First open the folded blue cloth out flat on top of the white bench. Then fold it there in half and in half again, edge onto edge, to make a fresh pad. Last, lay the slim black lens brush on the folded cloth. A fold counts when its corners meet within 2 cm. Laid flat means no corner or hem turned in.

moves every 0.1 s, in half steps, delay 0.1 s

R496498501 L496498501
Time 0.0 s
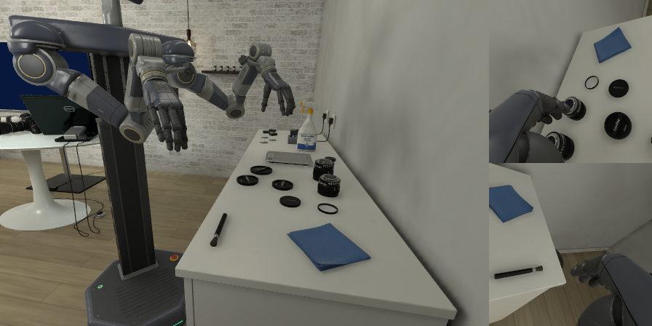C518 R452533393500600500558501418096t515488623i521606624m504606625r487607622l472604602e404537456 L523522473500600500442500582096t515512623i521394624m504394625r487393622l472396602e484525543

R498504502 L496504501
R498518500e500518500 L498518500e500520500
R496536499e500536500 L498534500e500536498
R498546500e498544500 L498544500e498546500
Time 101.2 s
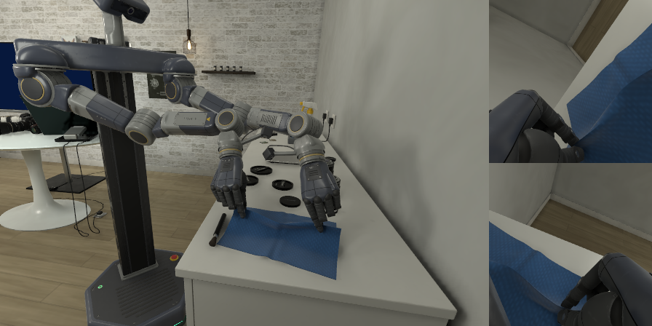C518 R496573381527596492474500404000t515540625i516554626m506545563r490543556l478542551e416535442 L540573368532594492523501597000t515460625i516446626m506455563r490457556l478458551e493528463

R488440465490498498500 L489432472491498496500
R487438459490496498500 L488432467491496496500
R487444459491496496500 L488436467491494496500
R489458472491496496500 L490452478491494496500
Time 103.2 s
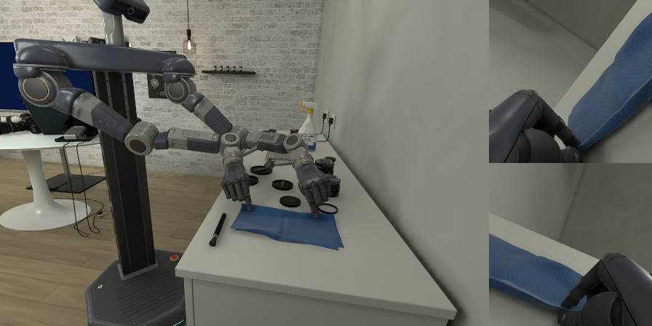C518 R501582401531586459488461409000t515540625i516553626m506545563r490543556l478542551e409547452 L546582393528587459513539591000t512461625i517448626m506455563r490457556l478458551e489555497

hold
R495478493502502500500 L495476493504500499500
R493456484506504499500 L491452482507500497500
R490438476510506500500 L489432473509502494500
R489430472512506500500 L488422467511502494500
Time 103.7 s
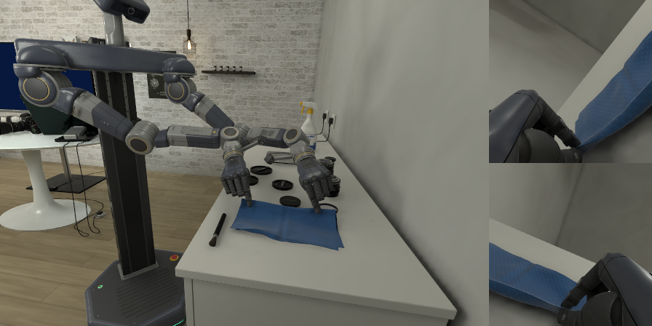C518 R500576399530587462486464408000t515540625i516553626m506545563r490543556l478542551e409546452 L546575390529588462514536592000t512461625i517448626m506455563r490457556l478458551e491552496

R487430463510506500500e517470497 L486420457511502494500
R486434455510506500500 L483426450509500494500
R484442446511506498500 L481436439509500494500
R481450439509504498500 L480446433509500496500
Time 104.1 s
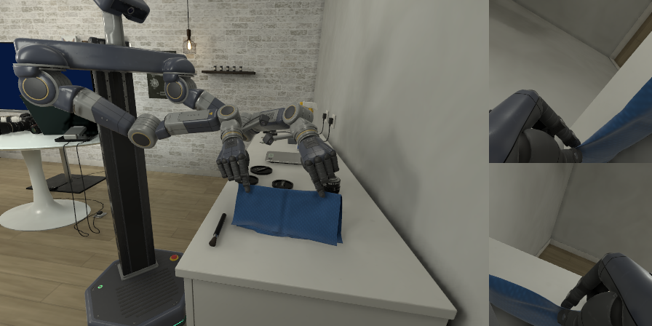C518 R498561390529590468482473406000t515540625i516554626m506545563r490543556l478542551e412540452 L543559380533589468516528595000t512461625i517448626m506455563r490457556l478458551e497540488

R482458436506502499500 L479456429507500497500e503442431
R480468433506502499500 L479466429505500497500
R480480433504502499500 L480478431505500497500
R482490434504500499500 L480488433505500497500
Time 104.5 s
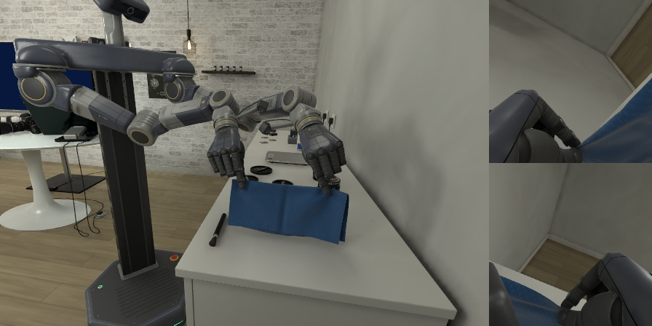C518 R494553375529592473480478405000t515540625i516554626m506545563r490543556l478542551e415537446 L539551364535590473517522596000t512461625i517448626m506455563r490457556l478458551e498528474

R482496442 L482494442
R484498454502500498500 L486498457502500498500t504483495i503514495
R490498478 L492498478t503484496i502512496
Lt503484496
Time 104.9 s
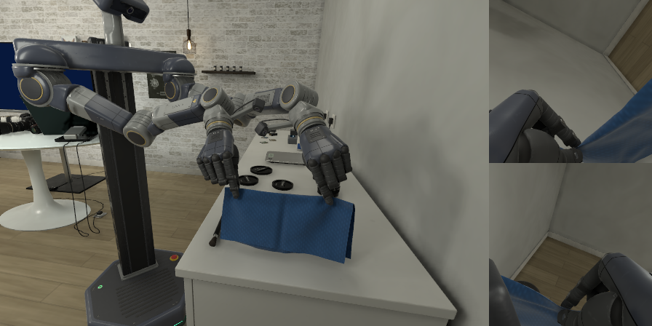C518 R491553364529592476480481404000t515540625i516554626m506545563r490543556l478542551e415536440 L536550353535590476517519597000t513461625i518448626m506455563r490457556l478458551e492521460

hold
R498498502
Li502513495
hold
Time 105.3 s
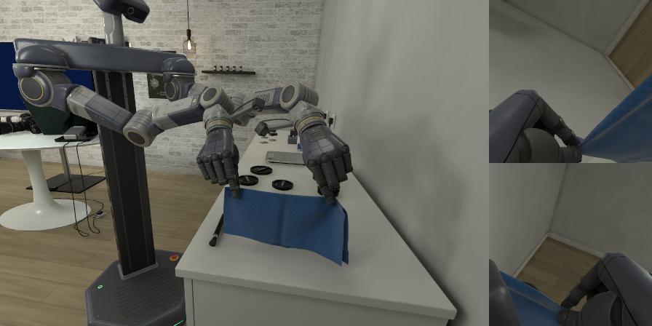C518 R492553364529592475480481404000t515540625i516554626m506545563r490543556l478542551e415535439 L537550353536590476517519597000t512460626i516447626m506455563r490457556l478458551e492520459

hold
hold
hold
hold
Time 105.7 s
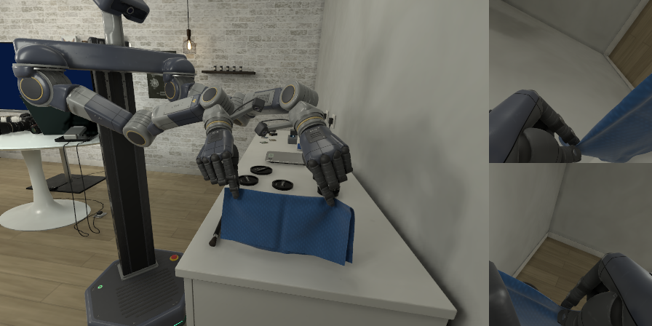C518 R492553364530592475480481404000t515540625i516554626m506545563r490543556l478542551e415535439 L537550353536590476517519597000t512459625i516446626m506455563r490457556l478458551e492520458

hold
hold
hold
hold
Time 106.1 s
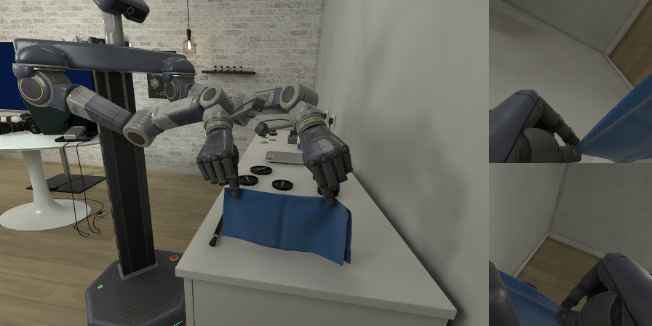C518 R492553364530592475480481404000t515540625i516554626m506545563r490543556l478542551e415535439 L537550353536590476517519597000t512459625i516446626m506455563r490457556l478458551e492520459

hold
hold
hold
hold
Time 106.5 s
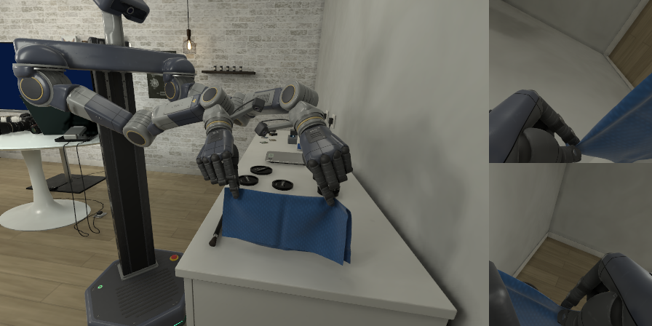C518 R492553364530592475480481404000t515540625i516554626m506545563r490543556l478542551e415535439 L537550353536590476517519597000t512459625i516446626m506455563r490457556l478458551e492520459

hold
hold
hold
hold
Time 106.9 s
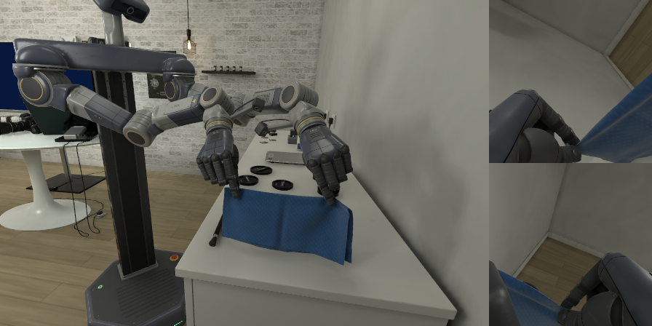C518 R492553364530592475480481404000t515540625i516554626m506545563r490543556l478542551e415535439 L537550353536590476517519597000t512459625i516446626m506455563r490457556l478458551e492520459

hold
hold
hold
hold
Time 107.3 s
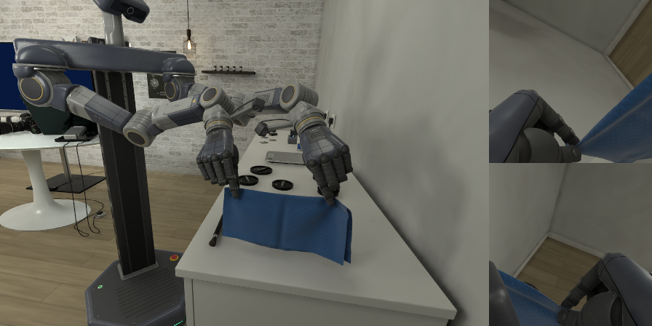C518 R492553364530592475480481404000t515540625i516554626m506545563r490543556l478542551e415535439 L537550353536590476517519597000t512459625i516446626m506455563r490457556l478458551e492520459

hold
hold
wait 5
R499498516504500499500 L497498516504500501500
R502498531507500497500 L500498533508500500500
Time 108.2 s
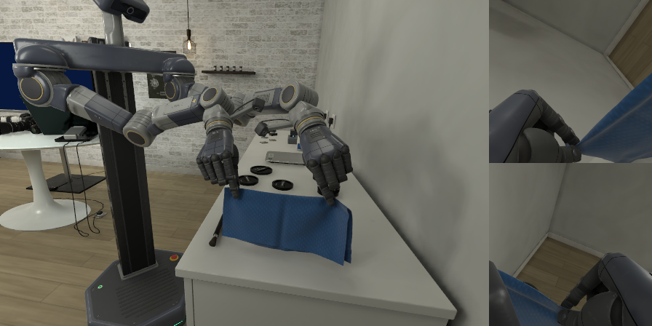C518 R492553364530592476480481404000t515540625i516554626m506545563r490543556l478542551e415535439 L537550353535590476517519597000t512459625i516446626m506455563r490457556l478458551e492520459

R506498546509502496500 L505496548511502498500
R507498558513502496500 L509496559513502498500
R509498569517500495500e506482532 L509498569516502499500
R510498575519500495500 L510498577519500497500t505485495i503516494e524494543
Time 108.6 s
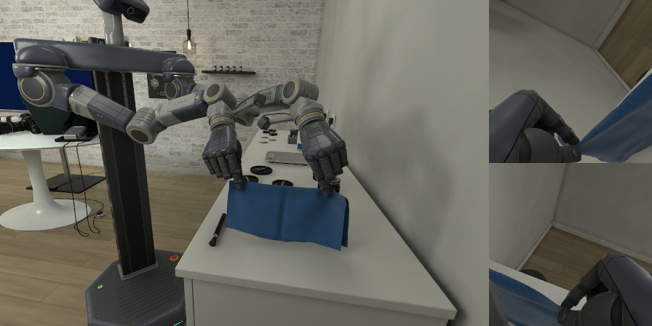C518 R494553375532593483478490403000t515540625i516554626m506545563r490543556l478542551e416534443 L539550364536592484518510598000t512459625i516446626m506455563r490457556l478458551e496521465

R510498577517502495500 L512498578519500497500t504483494i503518493e522490543
R510500575517502495500 L510500575518502499500t505481493i504520492
R509506569517500495500 L510504567516502499500t504483494i503518493
R511508561515500497500 L511508561515502497500t505485495i503516494
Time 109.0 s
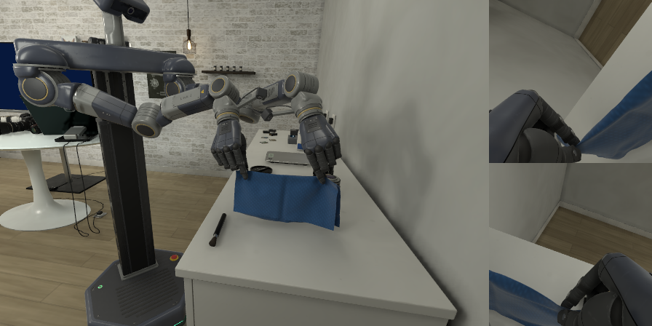C518 R497553393536593496477504403000t515540625i516554626m506545563r490543556l478542551e416531451 L542550382538593496519496598000t512459625i516446626m506455563r490457556l478458551e501521476

R510510553513502498500 L510512555513500498500t504486496i502515495
R507512548511502498500 L507512548513500498500
R505510540509500498500 L505508540511502498500
R503506527507500497500 L503504529
